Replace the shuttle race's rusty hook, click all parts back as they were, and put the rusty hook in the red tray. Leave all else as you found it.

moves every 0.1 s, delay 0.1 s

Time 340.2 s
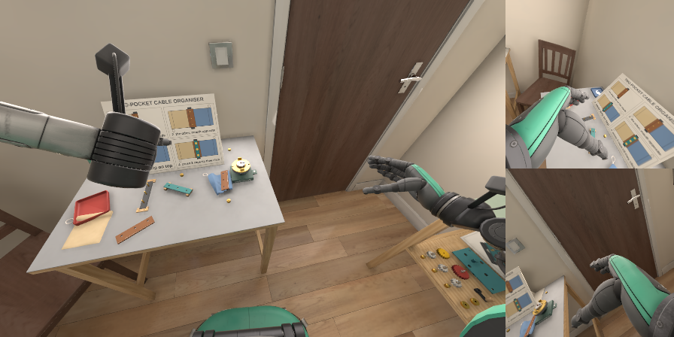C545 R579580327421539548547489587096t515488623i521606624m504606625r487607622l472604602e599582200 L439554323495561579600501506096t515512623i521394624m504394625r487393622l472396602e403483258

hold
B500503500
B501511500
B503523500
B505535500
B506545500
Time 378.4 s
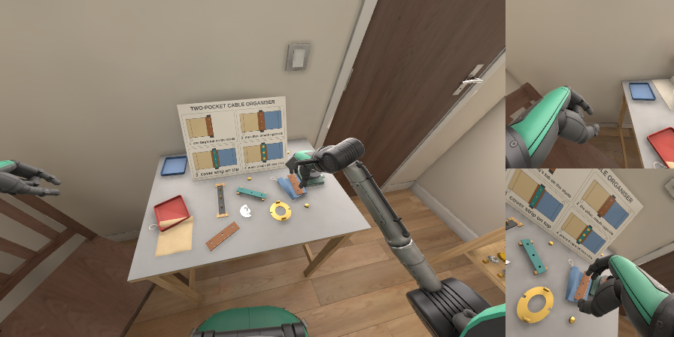C545 R541604347499600503478497598047t515516625i523578626m506577625r490540566l478539559e588593258 L374583318535589528556504417011t515472625i515435626m507456574r490460566l479461559e387572206

R528500531t500504500i500499500m500498500
R528499531501500500500t500500499i500498500
R528500531t500503500i500497500m500498500
R527502530502500500500t500499500i500499500m501500500
R524507526t500500501
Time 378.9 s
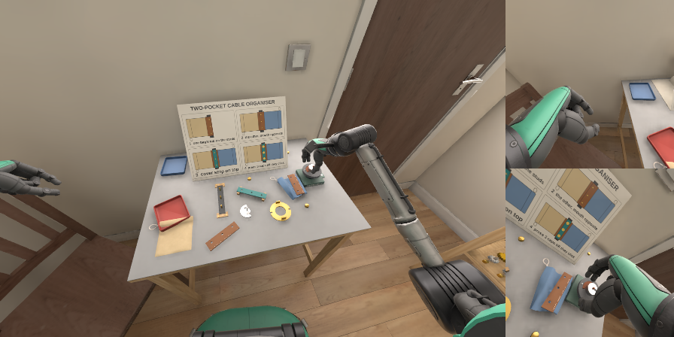C545 R555605363499600504478496598041t515519624i523574626m506575625r490540566l478539559e590588265 L374583318535589528556504417011t515472625i515435626m507456574r490460566l479461559e387572206

R518515520t500499500m500501500
R512520513
R506520507
R503517503
R501514501
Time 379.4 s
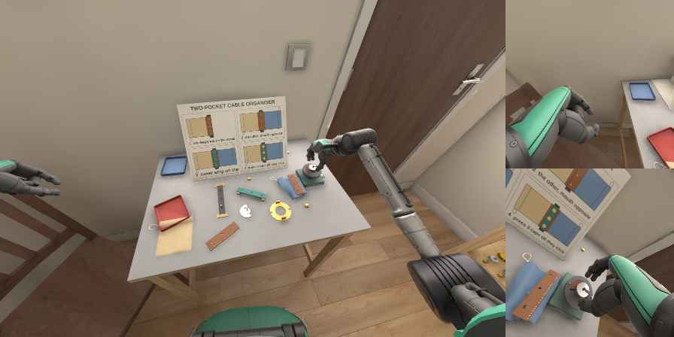C545 R561613370499600505478495597043t515518624i523575626m506576625r490540566l478539559e589588266 L374583318535589528556504417011t515472625i515435626m507456574r490460566l479461559e387572206

R501512500
R500510500
R500508500
hold
hold
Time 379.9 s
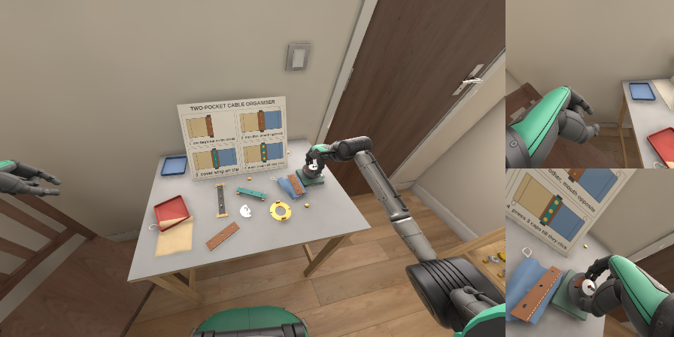C545 R561617370499600505478495597043t515518624i523575626m506576625r490540566l478539559e589588265 L374583318535589528556504417011t515472625i515435626m507456574r490460566l479461559e387572206

Rt500502500i500497500m500498500
Rt500505500i500495500m500495500
R501501501i500495500m500495500
Rt500505500i500494500m500495500
Rt500504500i500494500m500495500
R500501500t500504500i500494500m500495500
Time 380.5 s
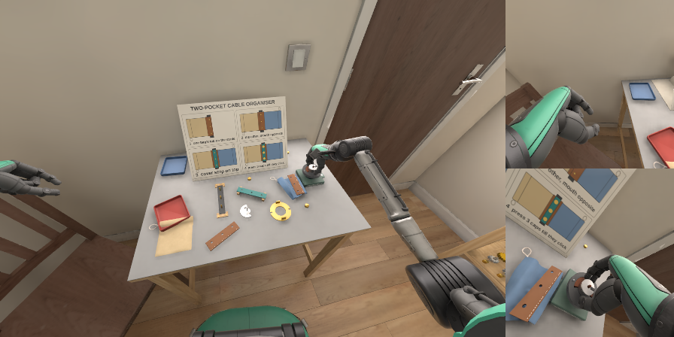C545 R561617370499600505478495598033t515522624i523569626m506570625r490540566l478539559e589588265 L374583318535589528556505417011t515472625i515435626m507456574r490460566l479461559e387572206

Rt500505500i500499500m500495500
Rt500505500m500500499
Rt500506499i500494499m500497499
Rt502521494i499486496m500490496r500500498l501500498
Rt503533487i497479493m499482493r500500497
Rt504537484i497478492m499480491l501501497
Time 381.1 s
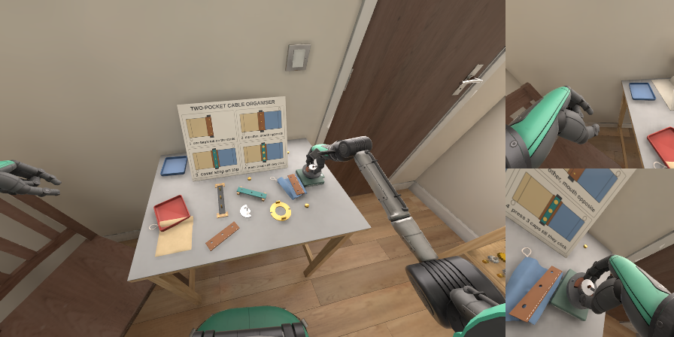C545 R561618370499600505478495598026t515526624i524566626m506567625r490540565l479539558e589588265 L374583318535589528556504417011t515472625i515435626m507456574r490460566l479461559e387572206

Rt504538484i496477492r500500497
Rm499480491r500500497l501500498
Rt502531488i497481493m499483493l500500498
Rt502530488i498481493r500500497l500500498
Rt503534486i498479492m501482492l500500498
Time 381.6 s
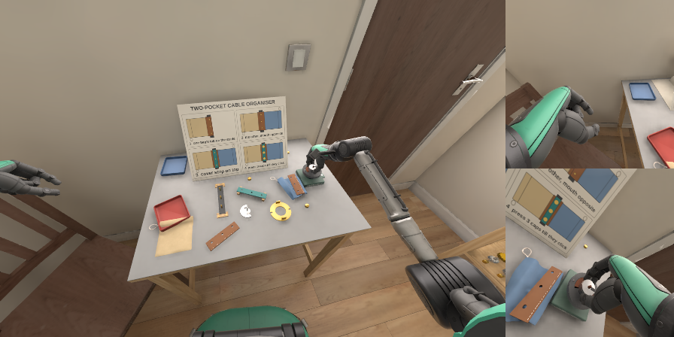C545 R561618370499600505478495597024t515526624i525565626m505566625r490540560l479540554e589588265 L374583318535589528556504417011t515472625i515435626m507456574r490460566l479461559e387572206

Rt504537484i496479492m501481492r500501497l500501498
Rl500501498
Rm499480491
Rr499501499l500501499
R501498500
R501496500
R501495500r500501499
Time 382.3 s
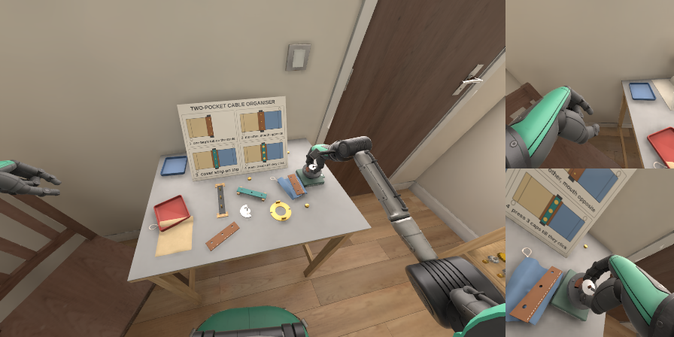C545 R561617370499600505478495598024t516527624i524565626m507566625r490542557l478542552e589588265 L374583318535589528556504417011t515472625i515435626m507456574r490460566l479461559e387572206

R501493500
R501494499
R500495500t503535485i497480493m499481492r500501499l500500499
R500496500t502527490i497484495m499485494
R500496501i497485495m499486494
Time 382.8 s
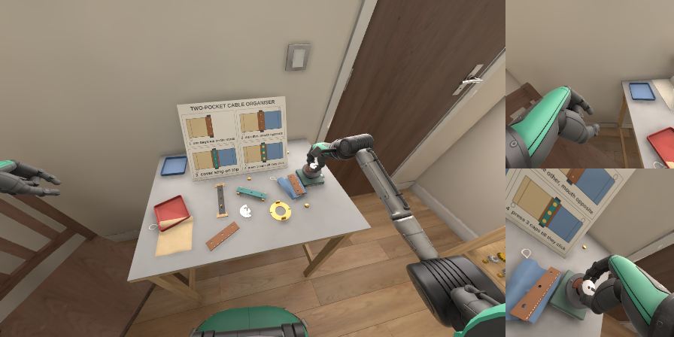C545 R561615370499600505478495598024t516526624i525564626m507566625r490543556l478542551e589588265 L374583318535589528556504417011t515472625i515435626m507456574r490460566l479461559e387572206

R500496500
R500496500
R500495500
R500494500500500501500
R500493500
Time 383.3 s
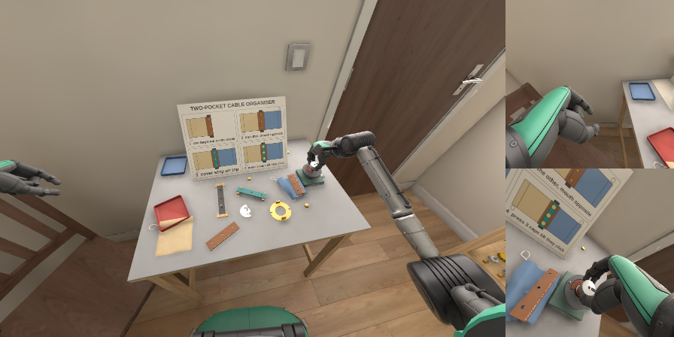C545 R561613370499600505478495598024t516526624i525564626m506566625r490543556l478542551e589587266 L374583318535589528556504417011t515472625i515435626m507456574r490460566l479461559e387572206

R500494499
R499496499
hold
hold
hold
R500488495t501525492i497486495m500488495
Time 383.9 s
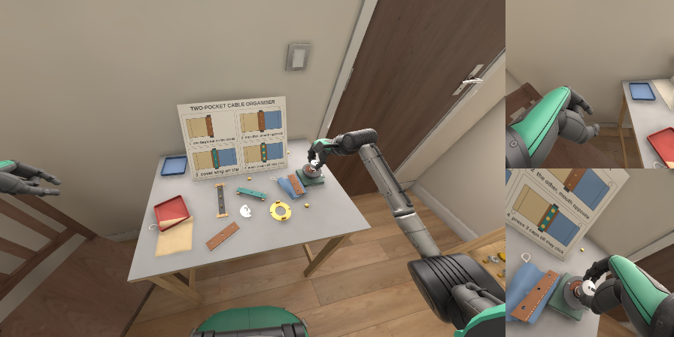C545 R561611370499600505478495598024t516526624i525564626m506566625r490543556l478542551e589587266 L374583318535589528556504417011t515472625i515435626m507456574r490460566l479461559e387572206

R500478487t500520494i497488496m500489496
R499479471t500519495i497489497m500490497
R498489457t501517495i498491497m500491497
R498496448
R498499446t502518495i499490497
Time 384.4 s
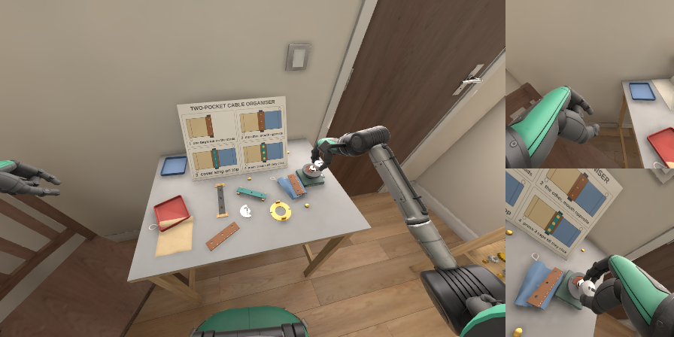C545 R560604357499600506478494597025t514525624i524564626m506566625r490543556l478542551e595589255 L374583318535589528555504417011t515472625i515435626m507456574r490460566l479461559e387572206

R497501446
R497503447
R498510449t502517496i498491498
R498520452
R498533463
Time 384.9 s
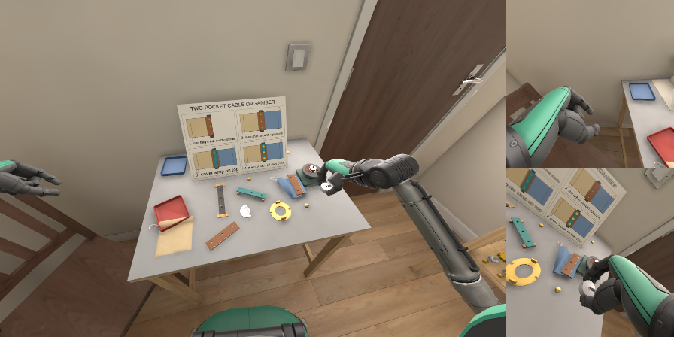C545 R559607331498600506478494597025t515525624i524564626m506566625r490543556l478542551e601590231 L374583318535589528555504417011t515472625i515435626m507456574r490460566l479461559e387572206

R499543475t502516496i498492497m500492497
R500546487t501511497i498494498m500495498
R500542495
R500531499
R500520500t502514497m500494498
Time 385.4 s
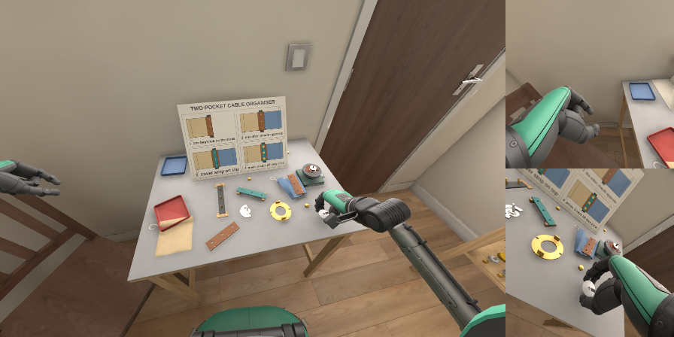C545 R558627321498600505478495597026t515524624i523564626m506566625r490543556l478542551e598591218 L374583318535589528556504417011t515472625i515435626m507456574r490460566l479461559e387572206

R500510500t502515497i499493498
Rt501512498i499494499m500495499
Ri499494498m500495498
Rt501513497i499493498m500494498
Rt502515496i499492497m500493497
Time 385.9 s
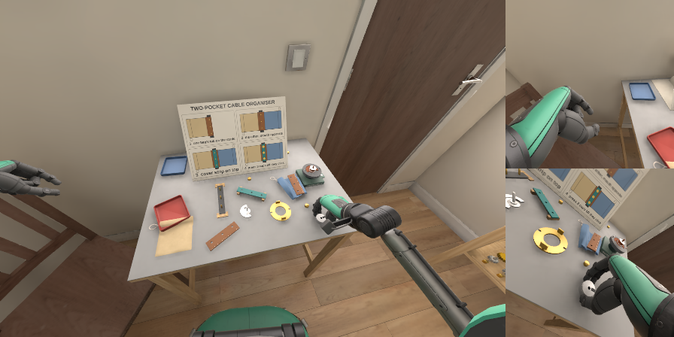C545 R558630322498600505478495597026t515525624i523564626m506566625r490543556l478542551e597591218 L374583318535589528556505417011t515472625i515435626m507456574r490460566l479461559e387572206

Rt501508499i499496499m500496499
Rt500501500i500501500m500500501
Rt500499500m500501500
Rt500498500i500502500m500502500
Rt500497500i500502500m500502499
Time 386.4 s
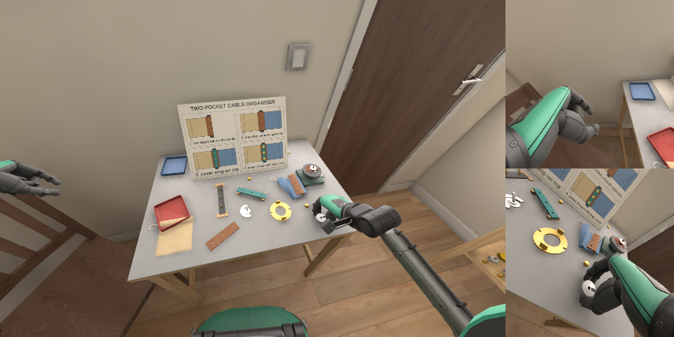C545 R558630322498600505478495597029t515524624i524566626m506568626r490543556l478542551e597591218 L374583318535589528556504417011t515472625i515435626m507456574r490460566l479461559e387572206

Rt500496500i500503500m500503500
Rt500491500i500509499m500508499r500499504l500499503
Rt500490501i500508500m500506500
Rt500490501i500505500r500498507l501498506
Rt500491500l501499503
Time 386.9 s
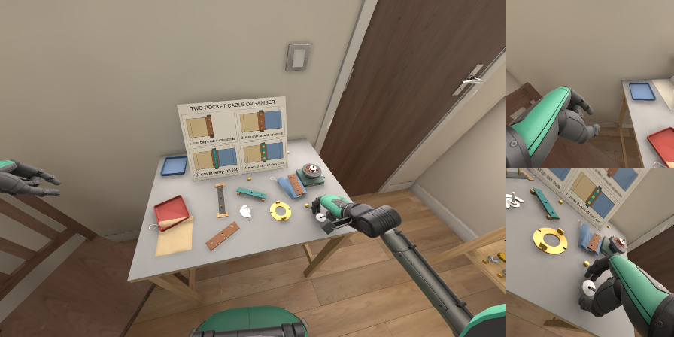C545 R558630322498600505478495597042t515519624i524575626m506575625r490541560l478540554e597591218 L374583318535589528556504417011t515472625i515435626m507456574r490460566l479461559e387572206

R500494499t501492500r500500504
R500479499m500499500r500500502l500500502
R500464500500500501500t500500501r500500502
R500459500t500506501
R500468500t500507500r500500502l500500502
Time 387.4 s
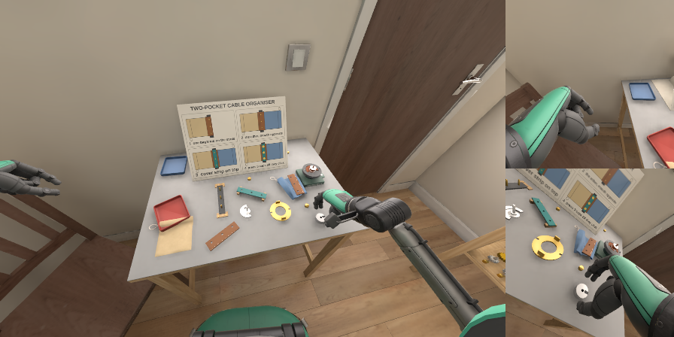C545 R558619321497600505478495597046t515514625i524575626m506575626r490541565l478539558e599590220 L374583318535589528556504417011t515472625i515435626m507456574r490460566l479461559e387572206

R501483500
Rl501500501
hold
R500500500r500499500
hold
Rt499497501i499504501m500496498
Rt499487502i497515502m499482487
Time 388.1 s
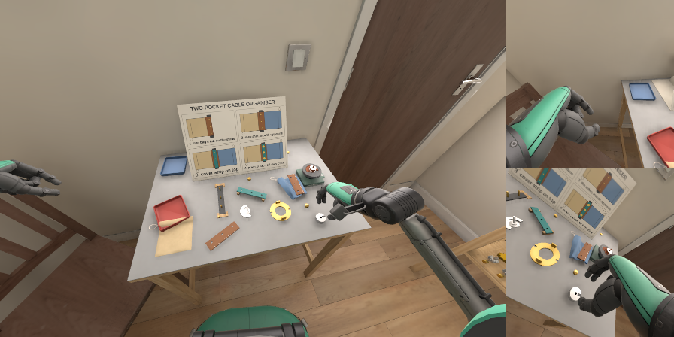C545 R558614321497600505478495597042t515518625i524576626m506574625r490540566l479539559e600590222 L374583318535589528556504417011t515472625i515435626m507456574r490460566l479461559e387572206

Rt499477501i495524500m499471467
Rt500474498i494525497m500476458
Rt501481497i494516496m501488465
Rm501497481
Rt500496499i498502499m501499492
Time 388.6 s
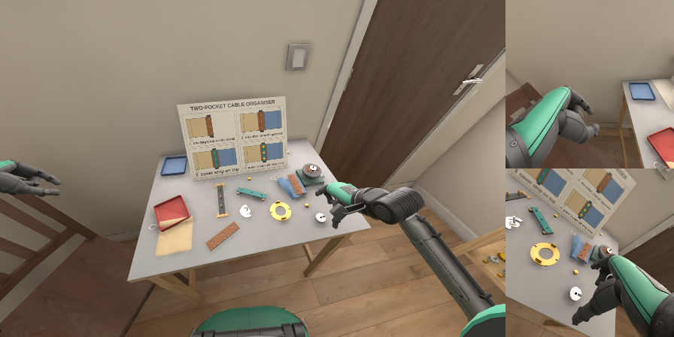C545 R558614321497600505478495597071t515489623i516605624m506544577r490540566l479539559e600590222 L374583318535589528556504417011t515472625i515435626m507456574r490460566l479461559e387572206

hold
R500498500500501500500t500502501i500498501m500500499
R501488503500505502500t500508502i500492502
R501478507500509504500t500512501i500489501
R501476514499513506500t500512501i500488501
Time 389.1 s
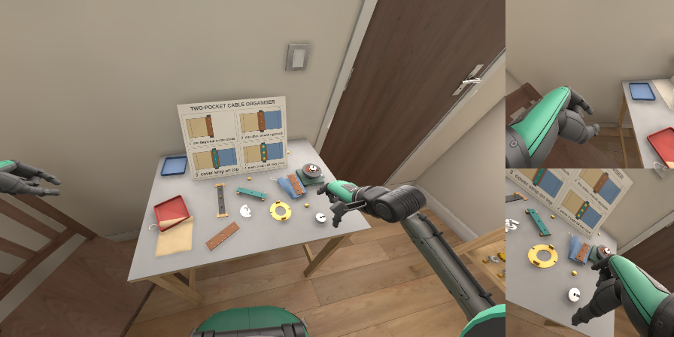C545 R559610323495600505485494599061t515495625i515597626m506543574r490540566l479539559e599591224 L374583318535589528556505417011t515472625i515435626m507456574r490460566l479461559e387572206

R502481521499516508500t500511500i500493499
R503489528499517508500t500511500i500491500
R503495532500518508500t500510500i500490500
R503498533500517508500t500510500i500489500
R504499533501517508500t500510500i500490500
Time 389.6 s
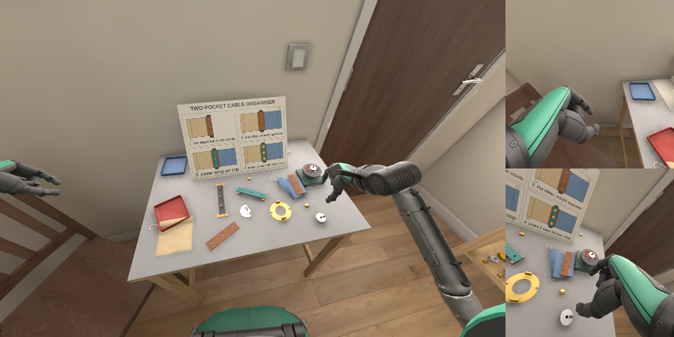C545 R559605337483598507515496599036t515511625i515582626m506543574r490540566l479539559e592595238 L374583318535589528556504417011t515472625i515435626m507456574r490460566l479461559e387572206

R503500533501517508500t500499500i500499500
R503500532502518508500t500505499i500494499m500500499r500500499
R503500532503518507500t500501500i500497500m500501500r500501500
R503500531504518507500t500504500m500501500
R503500531504517507500t500502500i500497500m500500501
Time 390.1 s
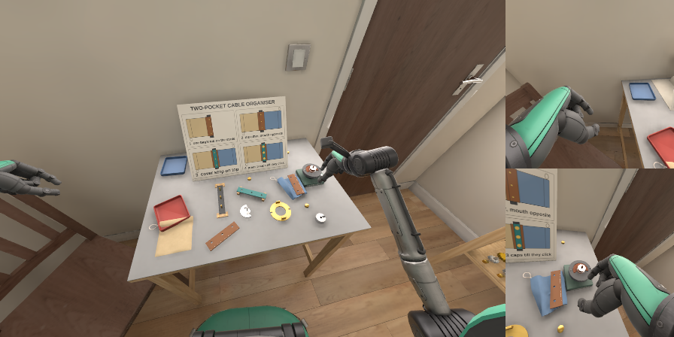C545 R561605353473595516544497590028t515517625i515575626m506544574r490540566l479539559e582598249 L374583318535589528556504417011t515472625i515435626m507456574r490460566l479461559e387572206

R503501530504517507500t500509499i500491499m500500498r500500498l500500499
R502503529504517507500t500501500i499500500m500499500r500499500l500500501
R502507527504517507500i500503500
R501515521504516506500i500505500m500500501r500500501
R501522513504514505500
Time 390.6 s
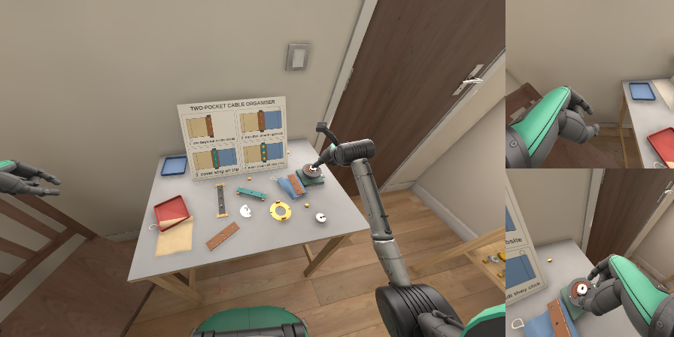C545 R561607368468590531568499573024t515520625i515574625m506543574r490540566l479539560e572599257 L374583318535589528556504417011t515472625i515435626m507456574r490460566l479461559e387572206

R501523506503509502500
R501520502
R500516500501501500500
R500513499
R500507499
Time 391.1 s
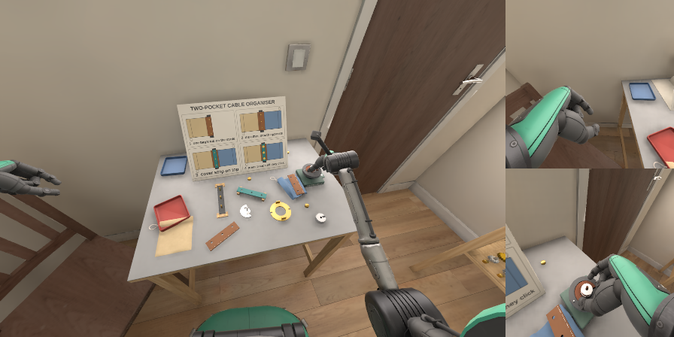C545 R561617370469588536574499567025t515519625i515574625m506544574r490540566l479540560e569600255 L374583318535589528556504417011t515472625i515435626m507456574r490460566l479461559e387572206

hold
R500501500
Rt499500500
hold
Rt499506500i500495500
R501501500i500490500
Ri499496500
Rt499505500i499495500
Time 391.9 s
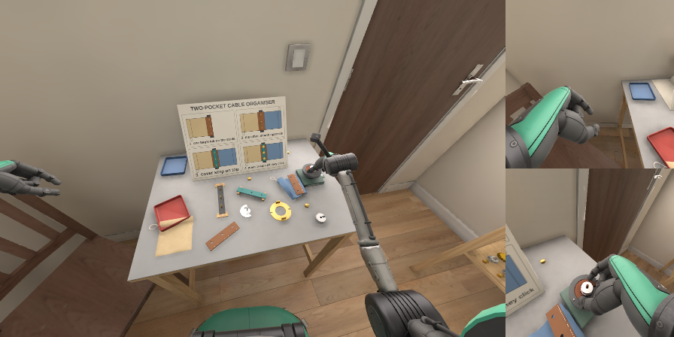C545 R562618370468588536574499567019t516523625i515568625m506544574r490540566l479540560e569601254 L374583318535589528556504417011t515472625i515435626m507456574r490460566l479461559e387572206

Rt500504499i500498499l500500499
Rt500508498i501494498m500500498r500500498l500500498
R501501501i501495499m500500497r500500497l500500497
Rt500507498i501495499m500500497r500500497
Ri501495499m500500497r500500497l501500498
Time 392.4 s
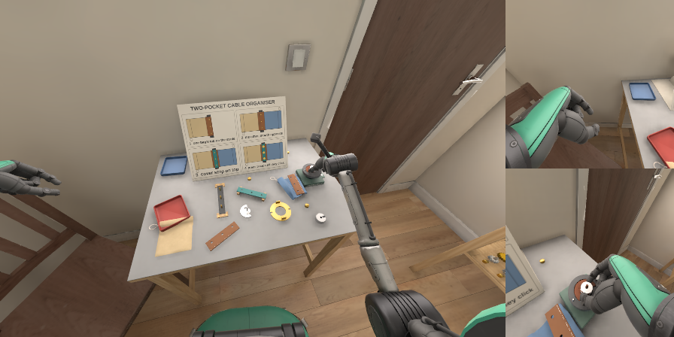C545 R562618370469588536574499567012t516528624i516564625m506544571r490540564l479540557e569600254 L374583318535589528556504417011t515472625i515435626m507456574r490460566l479461559e387572206

Rm500500497r500500497l501501498
R500498500t500502500i500498500m500500497r500500497l501501498
R500497500m500500497l500500498
R500493500r500501498l500500498
R500490500t500503499i500496499
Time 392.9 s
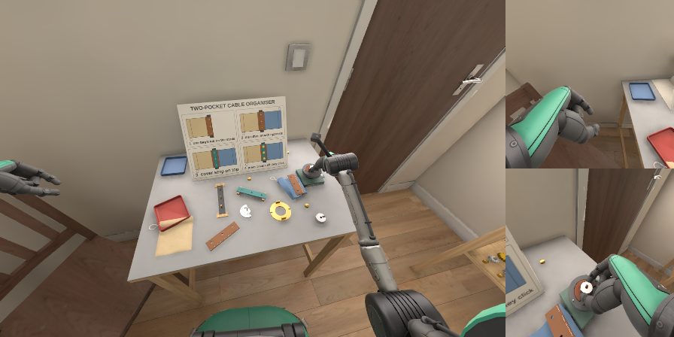C545 R562617370469588536574499567012t516527624i516564625m506544567r491540560l479540554e569600255 L374583318535589528556504417011t515472625i515435626m507456574r490460566l479461559e387572206

R500487500
R500486500t500504500r499501500
R500488500
hold
hold
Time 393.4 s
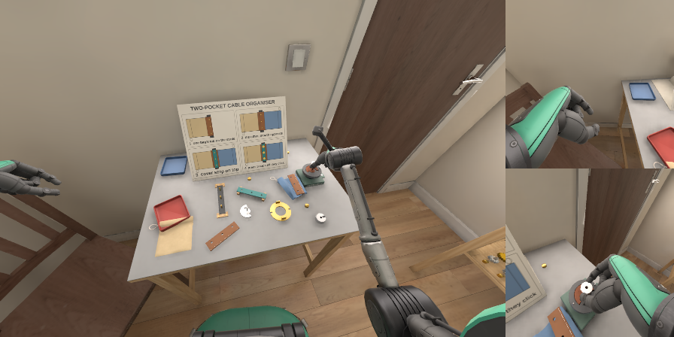C545 R562611370469588536574499567012t515527624i515564625m506544567r490541559l479540554e569600256 L374583318535589528556504417011t515472625i515435626m507456574r490460566l479461559e387572206

hold
R502488495
R505478488
R510479473t501505499i501495499
R513490459t501506499i501494499e513507468
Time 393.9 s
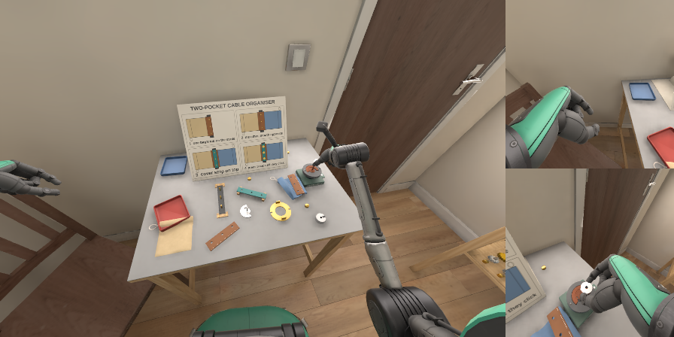C545 R564605365469588536574499567012t515528624i515564625m506544567r490541559l479540554e571600254 L374583318535589528555504417011t515472625i515435626m507456574r490460566l479461559e387572206

R517496451500500501500t501508498i501493498m500501499r500501499l500501499e515507457
R518499449t501509498i501492498m500501498r500501498
R517501449t501509498i501491498m500501497l500501498
R517503449t501510497i501490497r500501498
R516511452r500501498
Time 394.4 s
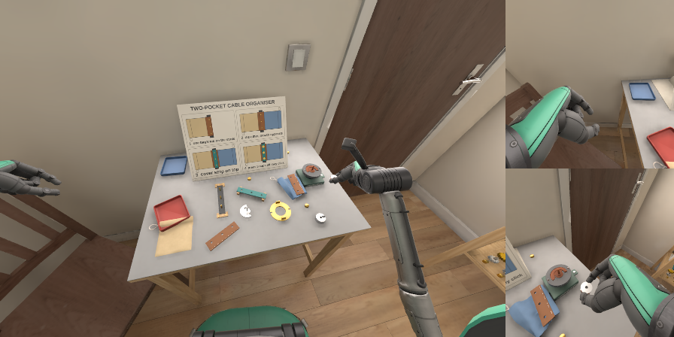C545 R572605340468587537574499567011t516528624i516563625m507545564r490542557l478542552e576603230 L374583318535589528555504417011t515472625i515435626m507456574r490460566l479461559e387572206

R515521456t501510498m500500499
R511534466t501509498i501491498
R508543477500500501500t501507499i501493499e496491459
R504546489t501506499i501495499m500500501r500500501e502491473
R502542496t500504499i500496499m500500502r500499501l501499501e508492485
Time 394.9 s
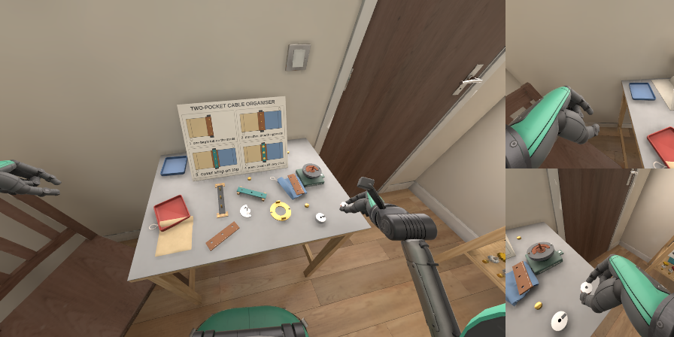C545 R577621325467587536574500567011t516528624i515564625m507545563r490543556l478542551e575598207 L374582318535589528556504417011t515472625i515435626m507456574r490460566l479461559e387572206

R500531499m500499503r500499502l501499502e506495493
R500520499m500499503r500499503l501499502e502498497
R500509499t500503499m500500503l500500502
R500503500i500497499m500500503r500499502l500500502
Ri501496499
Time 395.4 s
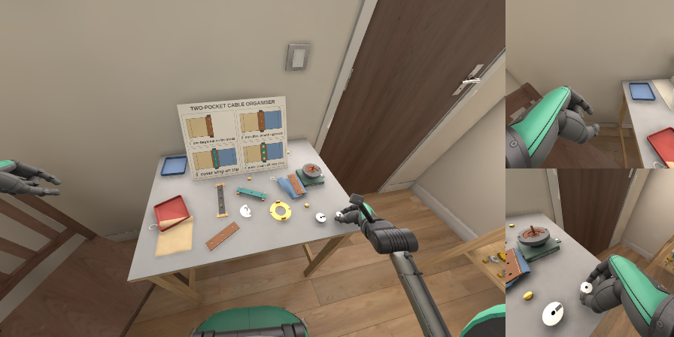C545 R577630325467587537574500567011t516528624i515564625m507544567r490542560l478541554e577597205 L374583318535589528556505417011t515472625i515435626m507456574r490460566l479461559e387572206

Rt500504500i501495499
Rt500507499i501492498m500500499
Rt500503499i500496499m500500499
Rt500500499i499500500m500500499
Rt500499500i500501500m500500501
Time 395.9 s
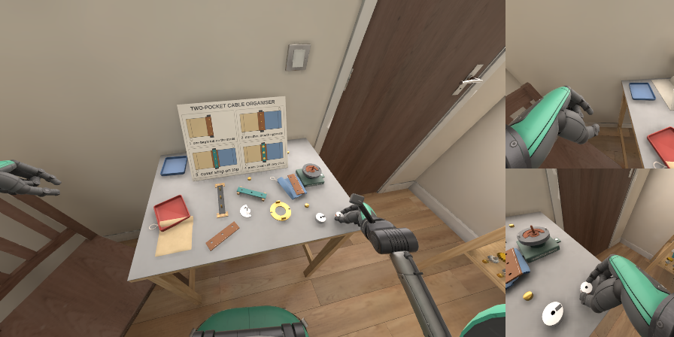C545 R577630325467587537574500567012t516528624i515564625m507544567r490541560l478541555e577597205 L374583318535589528556504417011t515472625i515435626m507456574r490460566l479461559e387572206

Rt500498500i500503500
Rt500498500i500504500
Rt500497500i500504500
hold
Rt499496500i499504500
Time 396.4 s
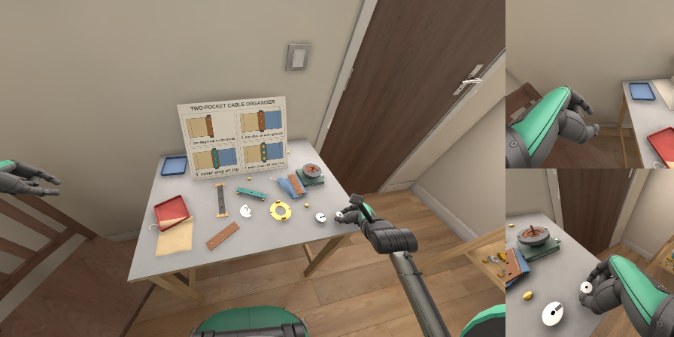C545 R577630325467587537574500567014t517526624i516566625m507544568r490541560l478541555e577597205 L374583318535589528556504417011t515472625i515435626m507456574r490460566l479461559e387572206

R500497500i499504501
R500490500
R500476501i500503501
R500462502t499501501i501500500m500500502r500500502l500500502
R497453508500500499500i500499500
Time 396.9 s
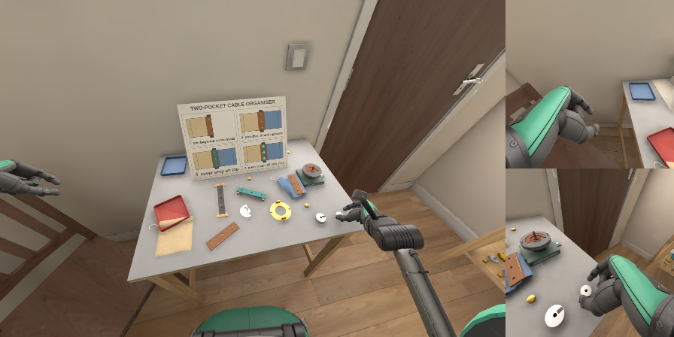C545 R577622325467587537574500567020t516523624i515571626m507544569r490541561l478540555e578597207 L374582318535589528556504417011t515472625i515435626m507456574r490460566l479461559e387572206

R494451519m499500505
R489459533500500499500m500500502r500500502l500500502e510509552
R485473545m500500502r500500502e506508561
R482486552500500499500m500500502r500500502e499505562
R481494555r500500502l500499501e493501559
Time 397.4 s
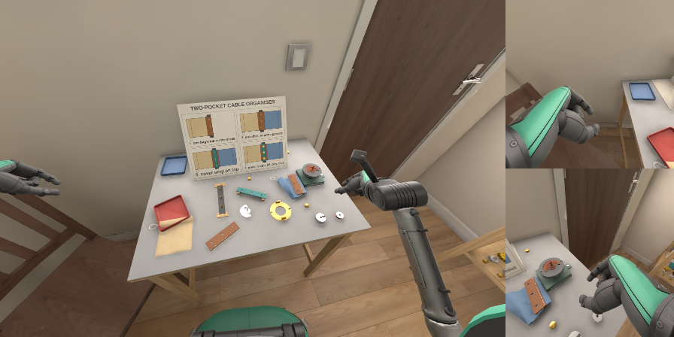C545 R571605342469588537574499567018t515524625i515570626m507543573r490541564l478540558e581601231 L374582318535589528556504417011t515472625i515435626m507456574r490460566l479461559e387572206

R481498555501500499500
R481500555501500498500r500499501l501499501
R483507549r500499501
R486520538501500499500
R492529523
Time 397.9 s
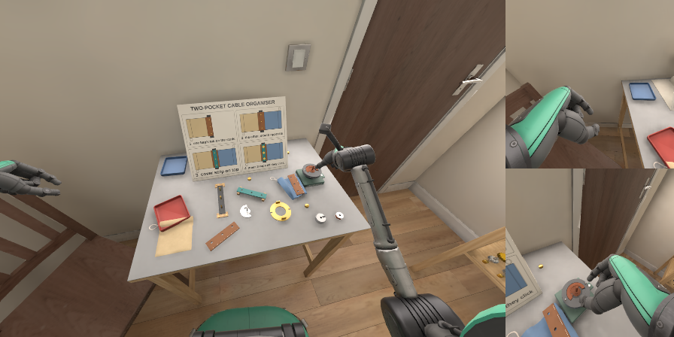C545 R563608367471588537574497567018t515524625i515570626m506543574r490540566l479539559e574599255 L374583318535589528556504417011t515472625i515435626m507456574r490460566l479461559e387572206

R496529510
R499520501
R500511498
hold
hold
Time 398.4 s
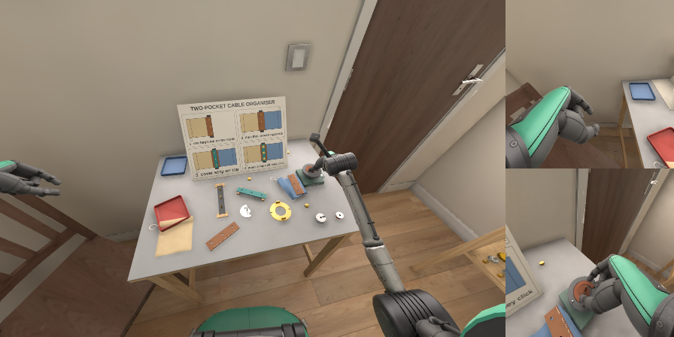C545 R562616370471588538574496567018t515524625i515570626m506543574r490540566l479539559e573600254 L374583318535589528556504417011t515472625i515435626m507456574r490460566l479461559e387572206

R500500500
Rt500504500i500496500
Rt500506500i500493500
Rt500506500
Rt500505500i501493500
Rt500505500i501493500
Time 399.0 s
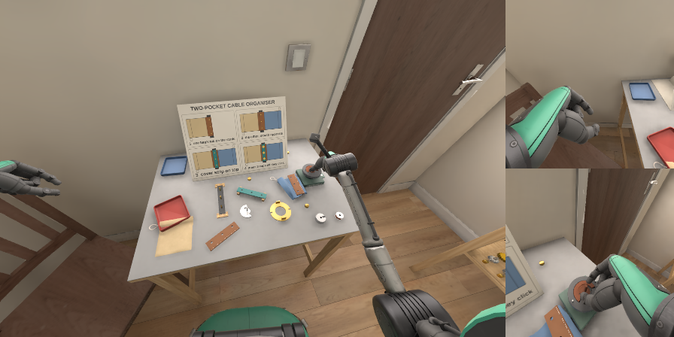C545 R562616370471588538574496567008t515530625i515563626m506543574r490540566l479539559e573600254 L374583318535589528556504417011t515472625i515435626m507456574r490460566l479461559e387572206

Rt500505500i501493500
Rt500505500i501493500
Rt500505500i501493500
Rt500505499i501494499
Rt499502499i500496499
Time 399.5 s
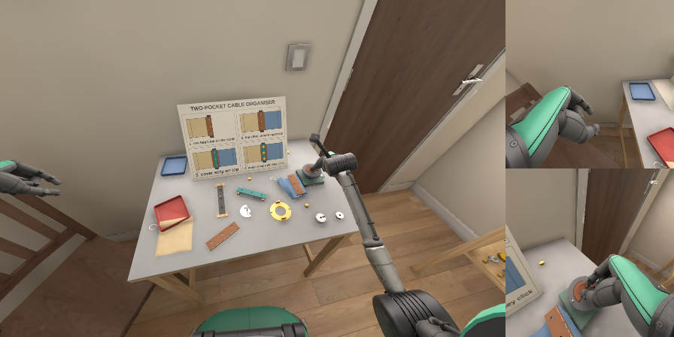C545 R562616370471588538574496567000t515536625i517553626m506543574r490540566l479539559e573600254 L374583318535589528556504417011t515472625i515435626m507456574r490460566l479461559e387572206

Rt500506498i500494498m500500499r500500499l500500499
Ri500496499m500500497r500500497l500500498
R500498500l500500497
R500492500m500500497r500500497
R500485499
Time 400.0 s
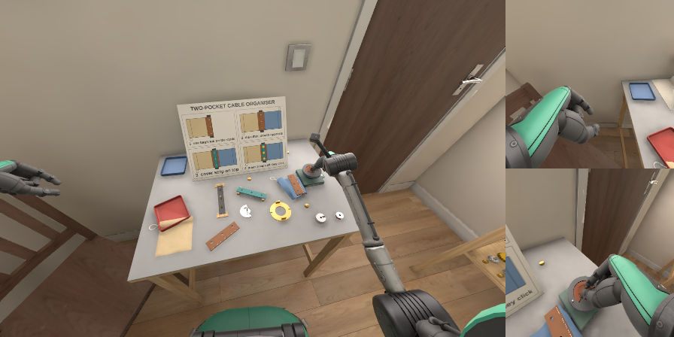C545 R562615370471588538574496567000t515536625i516552626m506543571r490540563l479539557e573600254 L374583318535589528556504417011t515472625i515435626m507456574r490460566l479461559e387572206

R502477491t501505498m500500497r500501498l500501498
R504474481e510501492
R508481467
R510493456
R511503451
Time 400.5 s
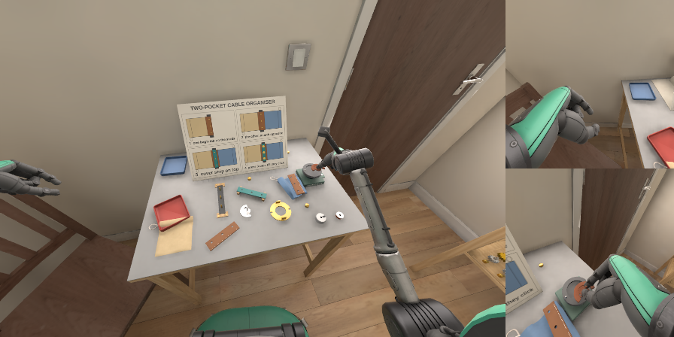C545 R564606358471588538574496567000t515536624i516553626m506543568r490541561l478540555e577601246 L374582318535589528555504417011t515472625i515435626m507456574r490460566l479461559e387572206

R511510452
R509523459
R507535469e504498455
R504541482e501497467
R502539492e498498480
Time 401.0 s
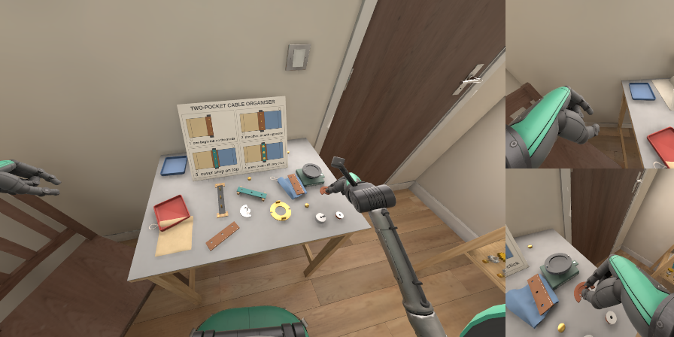C545 R569619340471588538574496567000t515536624i516553626m506543568r490541561l478540555e579601224 L374582318535589528555505417011t515472625i515435626m507456574r490460566l479461559e387572206

R500530497
R500520499
R500509499
hold
R500500500
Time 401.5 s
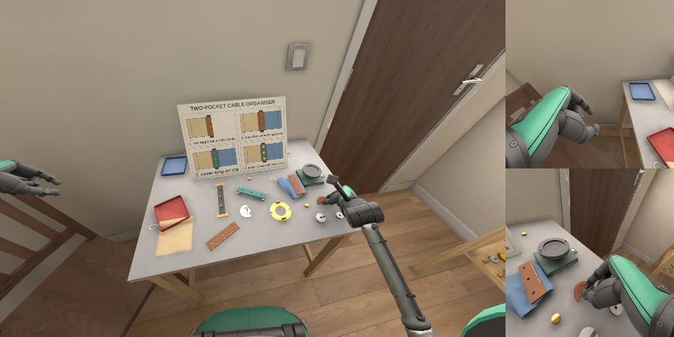C545 R569628339471588538574496567000t515536624i516552626m506543568r490541561l478540555e578601221 L374583318535589528556504417011t515472625i515435626m507456574r490460566l479461559e387572206

hold
hold
Rt500503499i500498499
Rt500501500i500501500
Rt500499500
Rt500499500i499503501
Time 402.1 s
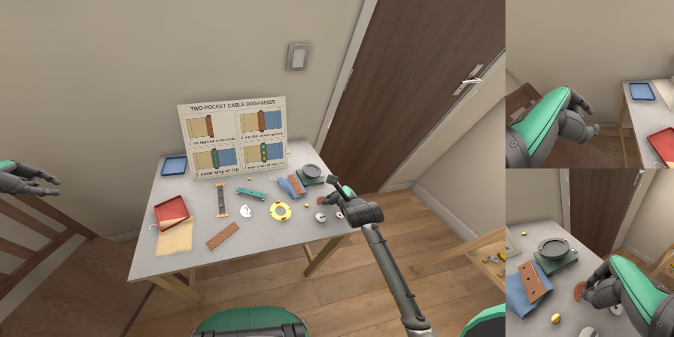C545 R569628339471588538574496567000t515534624i517552626m506543568r490541561l478540555e578601221 L374583318535589528556504417011t515472625i515435626m507456574r490460566l479461559e387572206

Rt500498500i499504501
Rt500498499i499505500
Rt500493500i498512500m500500502r500500502l500500502
Rt500495500i499511499m500500504l500499503
Rt500497501i499508499m500500505r500499503
